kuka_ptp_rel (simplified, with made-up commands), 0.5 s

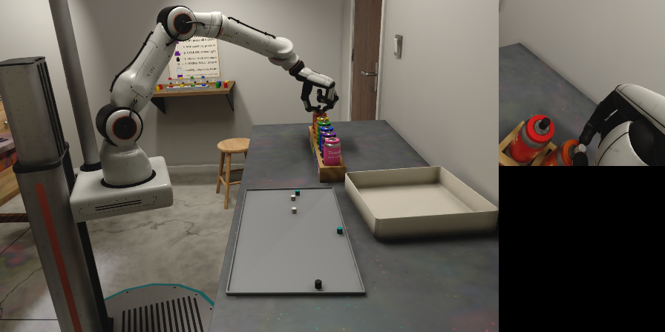R joints -17 33 80 -49 42 46, 810 160 136, 9 -3 -100, 96 -27 9, 4, tips 24 48 154, 25 83 157, 9 64 89, -15 61 79, -31 59 72. Torso joints 481. Base. Camera 142 -1244 517, 23 90 -36, 96 -27 -6

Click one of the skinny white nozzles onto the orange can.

PTP_REL {A1 -0.10, A2 -0.73, A3 -0.53, A4 0.61, A5 1.25, A6 -1.49}
GRIP(5.2)
SET_thumb({thumb_x -0.1, thumb_y -0.4, thumb_z 1.0})
SET_index({index_x -0.3, index_y 2.9, index_z 0.1})
SET_middle({middle_x 0.0, middle_y -2.0, middle_z 14.0})
SET_ring({ring_x 0.5, ring_y -4.6, ring_z 12.6})
SET_little({little_x 0.9, little_y -4.8, little_z 8.5})
